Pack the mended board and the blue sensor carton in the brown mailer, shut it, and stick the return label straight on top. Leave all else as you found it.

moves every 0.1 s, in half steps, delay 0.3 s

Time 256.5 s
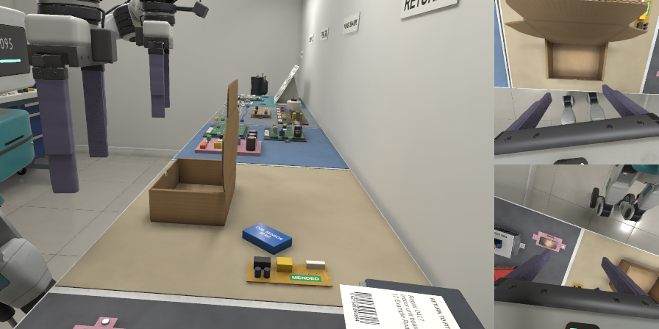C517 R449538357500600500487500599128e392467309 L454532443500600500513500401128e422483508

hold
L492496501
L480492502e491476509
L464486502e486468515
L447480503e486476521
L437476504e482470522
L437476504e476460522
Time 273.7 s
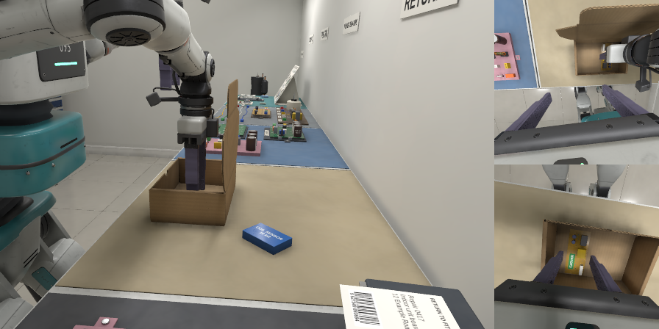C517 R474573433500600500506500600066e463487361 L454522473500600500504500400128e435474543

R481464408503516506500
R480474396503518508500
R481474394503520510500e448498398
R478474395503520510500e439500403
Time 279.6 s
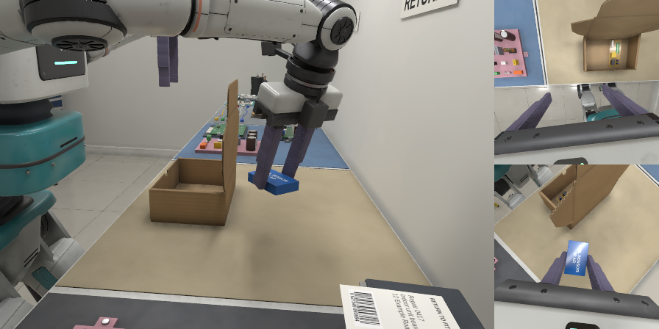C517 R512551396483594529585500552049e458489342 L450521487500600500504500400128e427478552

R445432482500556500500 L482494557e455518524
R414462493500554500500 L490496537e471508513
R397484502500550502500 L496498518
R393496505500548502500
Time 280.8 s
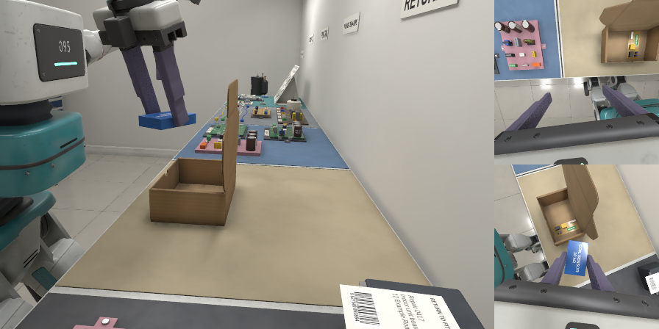C517 R467529397521594527581499441049e421472310 L443519508500600500504500400128e408486565

R514550600502548500500e560438643
R514550600502548500500e553454654
R514550600502546500500
R514550600502546500500
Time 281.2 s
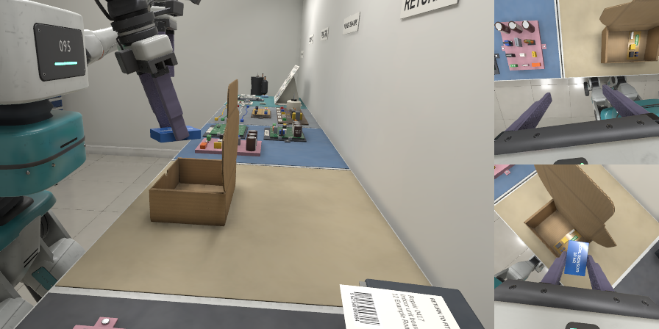C517 R467539418529594517554499416049e434457331 L444519508500600500504500400128e408486565

R514550598502546498500
R513548594502544498500
R512544580502538498500
R512542563502530500500
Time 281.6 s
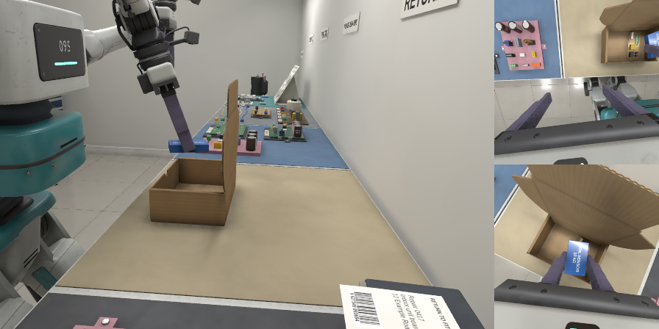C517 R470551439533594506521499402049e444450365 L444519508500600500504500400128e408486565

R510546537502518500500
R511556515
R508566503e522540520
R502570502e533556509
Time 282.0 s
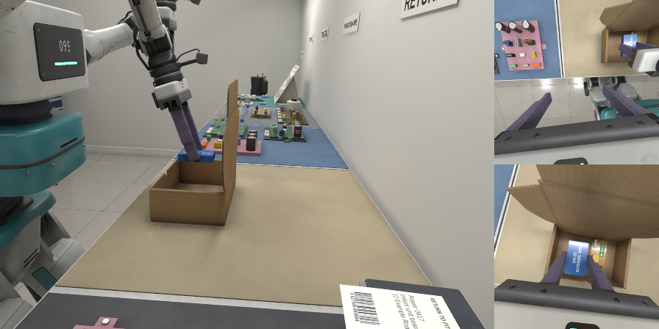C517 R472560455533594498495499400049e447456391 L444519508500600500504500400128e408486565

R500558502e534558501
R500544500e528550499
R500532500e520538498
R500524500500500500511e514528499
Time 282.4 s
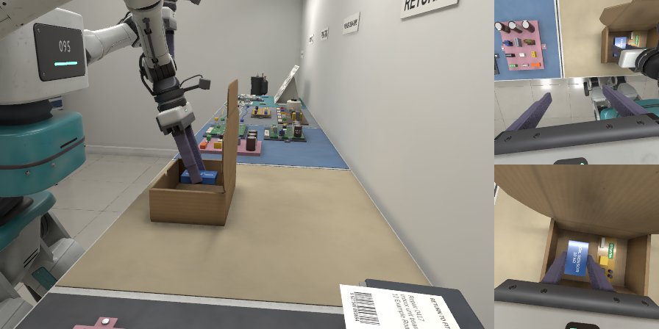C517 R473575455533594498494500400049e451465396 L444519508500600500504500400128e408486565

R500512500e508516499
hold
R500500500
R500496500
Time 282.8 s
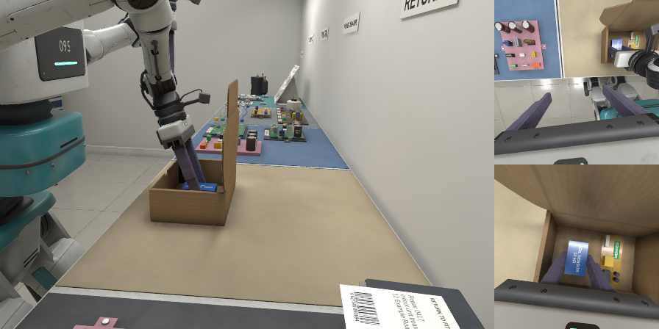C517 R473581455534594498494500400049e456474396 L444519508500600500504500400128e408486565

R502482500
R502462500
R500436500
R496418500
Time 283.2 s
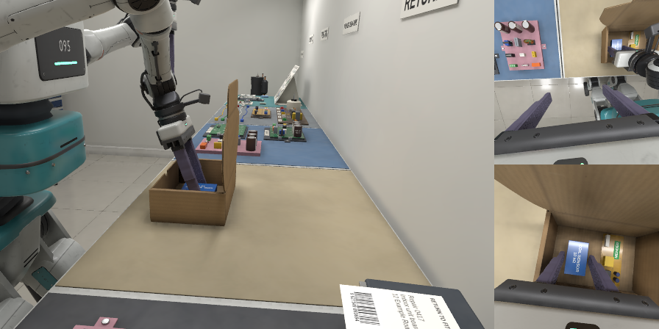C517 R473581455534594498494500400060e457475395 L444519508500600500504500400128e408486565

R486410499
R472410501
R451420503
R437436504
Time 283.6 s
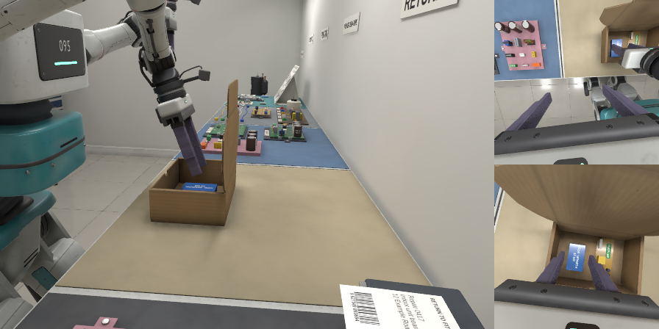C517 R473566455534594498494500400060e455468391 L444519508500600500504500400128e408486565

R445454503
R462472502
R482488502
hold
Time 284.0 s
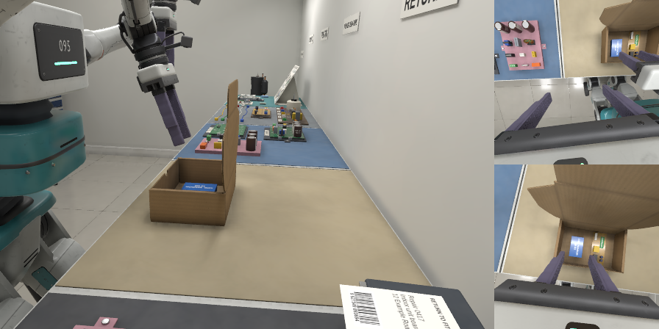C517 R462549456534594498495500400060e450459388 L443519508500600500504500400128e408486565

R500500500
hold
B498500499
B491500493
B477500481
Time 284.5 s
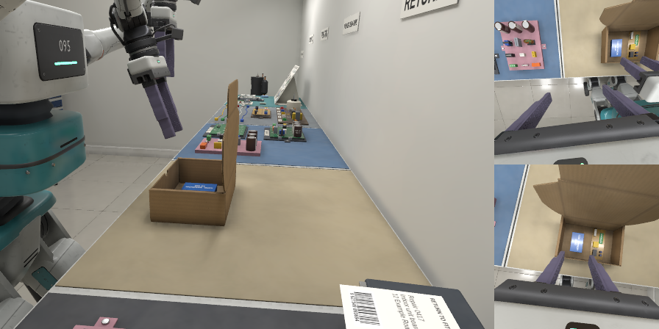C517 R459547456534594498494500400060e447456389 L444519508500600500504500400128e408486565

B462501467
B450502458
B445502454
R500498500 L500500500 B447502455
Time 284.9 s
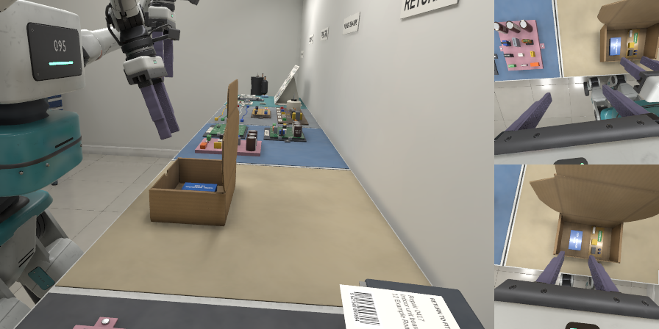C517 R455547454533594497492500400060e442456387 L442519506500600500501500400128e407486564

B455502461
B467501472
B483501485
L502502502
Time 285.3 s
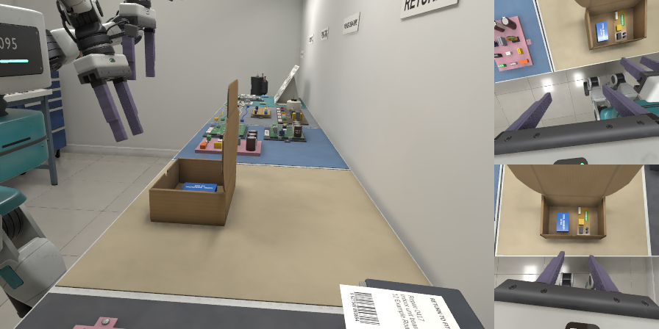C517 R434547443533594493479500402060e413456378 L427519497500600500488500401128e402486558

hold
hold
R498500500
hold
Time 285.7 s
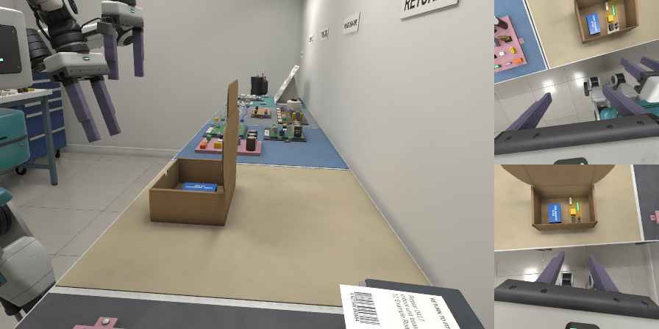C517 R425547440533594491473500404060e400456376 L421519494500600500483500402128e399486557

hold
R509500489500492500500 L508502499500496500500
R521500474498480498500 L515502495500490498495
R535500455498468496500 L521504494500484498500
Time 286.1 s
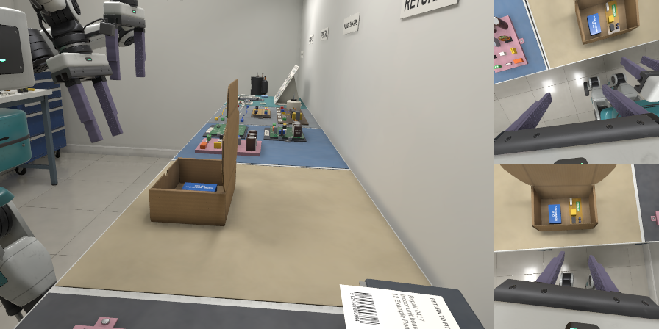C517 R426547440532594491473500404060e401456376 L422519494500600500483500402128e400486557

R546498442498458496500 L527504493500480496490
R557498429498446496500 L539506492498474496500
R564500420497440494500 L549508489499466494491
R565500416497438492500 L568512485501454492500
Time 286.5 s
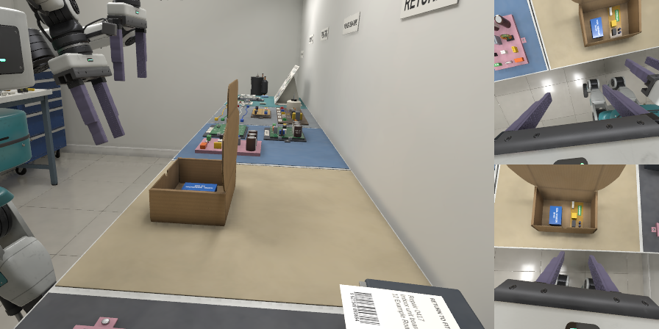C517 R430547435535594495487499401060e401457368 L425519493501600500490500401128e401486556

R562498420497438494503 L582514480501444490491
R560498424497442494500 L591516479499438490500e533486469
R557500429497444494500 L593516479499436490491e533486467
R555498435497446494500 L592514481499436488500e536486461
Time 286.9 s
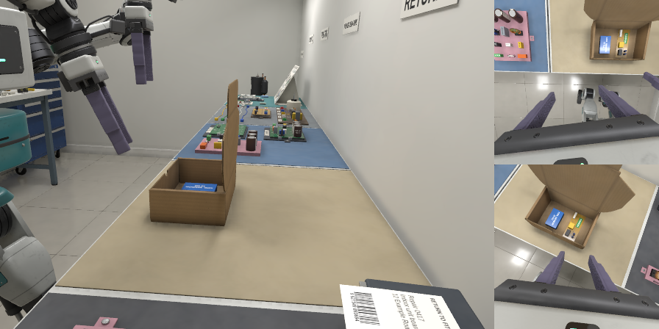C517 R443546418538592509529497404060e399465342 L436521491505600501516500401109e405485553

R556498441497448494500 L590516481499436488491e536488457
R561498452497446494500 L590516481499436488500e537488453
R564498464497446494500 L590516481499438488482
R572496479497446492500 L590514481499438488500
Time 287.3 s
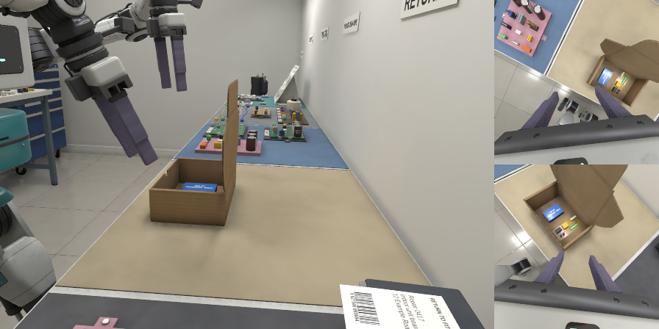C517 R456546402535591523566494425063e392476324 L455525486510599504559497420091e413482545

R579496492497444492500 L588514481499438488500
R578496504497448494500 L580514484499446488500
R571496511497456494500 L566512487499454490500
R555496512497468494500 L547508491501466494500
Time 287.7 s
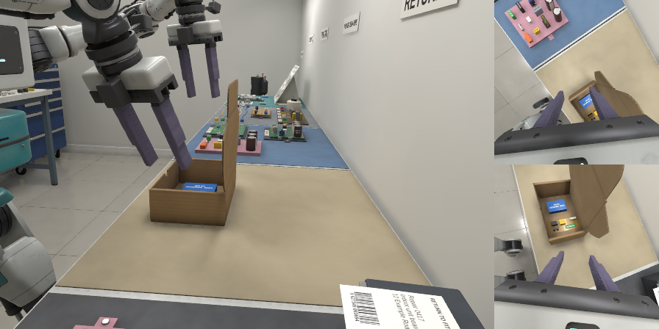C517 R470546394527590535590489457063e395485322 L475528482515598510589491456064e421480534

R535498508498478496500 L529502493500480496500
R518498502 L514500497500490496500
R506498501500498498500
hold
